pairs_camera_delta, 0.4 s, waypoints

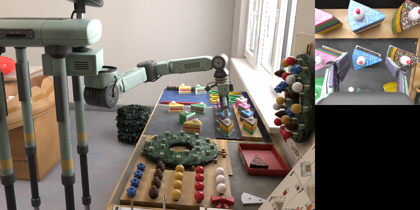R 331 31 1576, 17 95 26, -14 29 -95, 94. Base. Camera 553, 1 -96 -29

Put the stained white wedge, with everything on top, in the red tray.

position x=+0 y=+31 z=+10 rotation rx=+0.0 ry=-0.3 rz=-0.1
